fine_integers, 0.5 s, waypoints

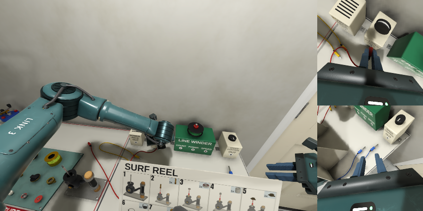R 396 -348 158, 34 55 -76, 85 -53 0, 28. L 503 77 114, 50 18 -85, 34 -94 -1, 10. Base. Camera 117 13 591, 82 12 -56, 15 -99 0
39644,-34796,15753,-23343,-12995,-8550,2838,50266,7664,11398,-28844,-5017,-8253,1040,0,0,0

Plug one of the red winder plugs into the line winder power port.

39637,-34802,15748,-23335,-13002,-8564,2838,49997,-6742,7326,-29555,-1683,-9456,0,3,-1,-1
